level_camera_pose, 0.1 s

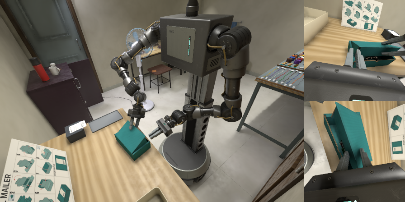R -176 671 618, -28 78 -56, -67 -58 -47, 34. L -57 662 533, -86 29 -43, -45 1 89, 9. Base. Camera 1584, -5 60 80, 100 8 0
R456668404472578444433442453034 L486666383414529457455501589009 B500500500

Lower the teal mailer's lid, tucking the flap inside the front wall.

R457672405465571439439433457033 L483663382416543468465502594010
